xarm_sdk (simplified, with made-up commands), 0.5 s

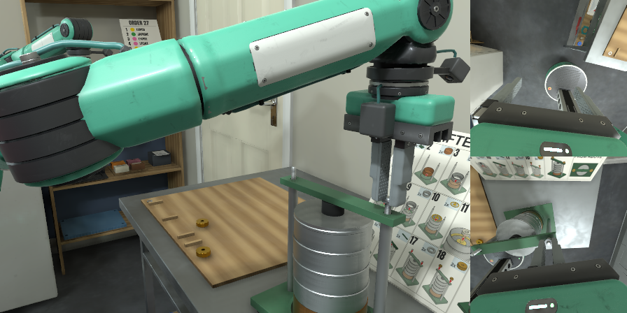R 554 -707 246, 1 1 -100, 8 -100 0, 14. L 389 307 275, 0 0 -100, 0 -100 0, 110. Base. Camera 164 -1005 419, 49 83 -26, 86 -51 -2
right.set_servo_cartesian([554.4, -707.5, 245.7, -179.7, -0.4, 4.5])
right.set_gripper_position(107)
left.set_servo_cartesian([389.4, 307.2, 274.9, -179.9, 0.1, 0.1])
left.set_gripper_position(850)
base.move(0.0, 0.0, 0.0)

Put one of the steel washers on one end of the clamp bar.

right.set_servo_cartesian([554.1, -708.1, 234.6, -179.7, -0.4, 4.5])
right.set_gripper_position(1)
left.set_servo_cartesian([389.5, 307.3, 274.8, -180.0, 0.1, 0.1])
base.move(0.0, -0.1, 0.0)
